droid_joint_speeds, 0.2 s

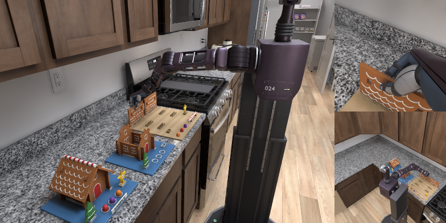R joints 113 99 109 58 -56 -64 -79, -82 -711 1025, 46 -9 -88, -6 -100 7, 5, tips 13 29 105, 18 47 106, 3 46 106, -11 43 103, -23 44 92. Torso joints 845. Base. Camera 1054 -219 1544, -88 -23 -41, -24 97 -1

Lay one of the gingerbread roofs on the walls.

[-0.01, -0.01, 0.00, 0.01, 0.01, -0.01, 0.00, 1.00, 0.007, 0.021, -0.005, -0.002, -0.014, -0.002, 0.000, -0.008, -0.002, 0.000, -0.006, 0.001, 0.000, -0.009, -0.002, 0.000, 0.000, 0.000, 0.00]
